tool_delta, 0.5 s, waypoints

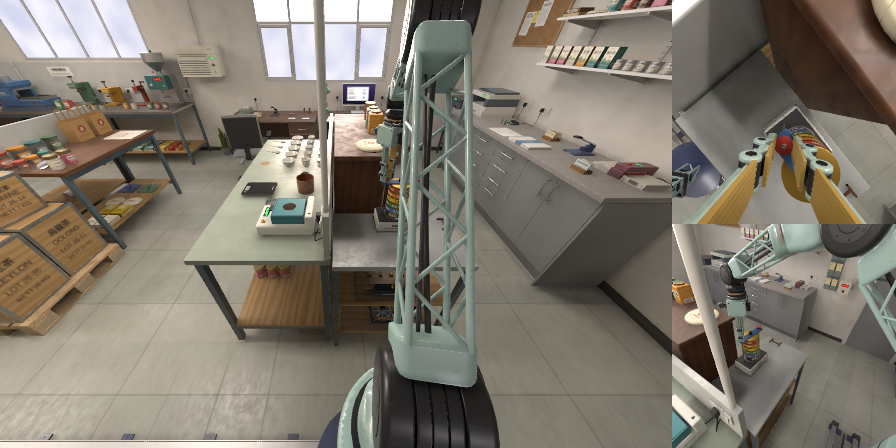R 244 506 995, 0 100 0, 73 0 68, 27. Base. Camera 805, 0 63 78, 100 0 0

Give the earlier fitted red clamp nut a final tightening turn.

R499499499500500501517 B500500500
